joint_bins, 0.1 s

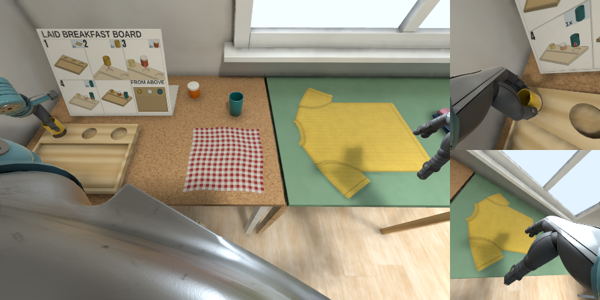R joints 55 45 -36 120 43 -98 46, 502 -239 241, 0 0 -100, 100 0 0, 96, tips 15 -12 123, 21 106 124, 4 106 125. L joints 49 106 -94 85 52 -29 96, 214 763 76, 0 0 -100, -24 -97 0, 36, tips 15 -19 124, 21 -70 125, 4 -71 125. Torso joints 329. Base. Head 28 57. Camera 122 33 571, 48 25 -84, 47 -88 0

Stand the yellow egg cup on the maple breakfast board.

128 128 128 128 128 128 128 255 128 128 128 128 128 128 128 128 128 127 127 127 125 130 131 127 57 128 128 128 128 128 128 128 128 128 128 128 128 128 128 128
